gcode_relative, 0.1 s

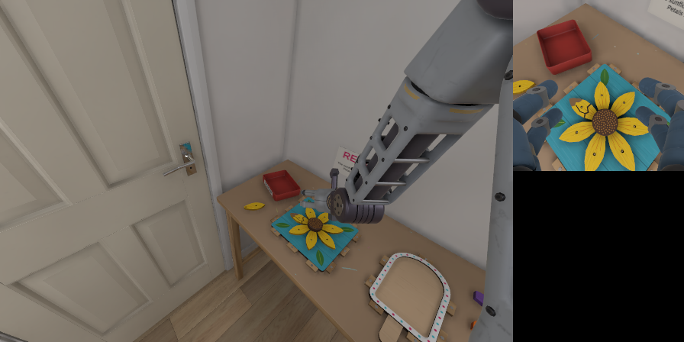R 782 124 164, 72 17 -67, 21 -98 -2, 89, tips 18 -52 147, 18 53 146, -18 53 146, -18 -53 146. Head 15 37. Camera 277 212 634, 77 21 -60, 26 -97 0

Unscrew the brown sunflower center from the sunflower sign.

G91 G1 X3.8 Y0.5 Z-15.0 A-0.8 B4.9 C0.0 S70.9
M100 (thumb) 0.0 3.9 0.0
M100 (index) 0.0 -3.6 0.0
M100 (middle) 0.0 -3.6 0.0
M100 (ring) 0.0 3.6 0.0
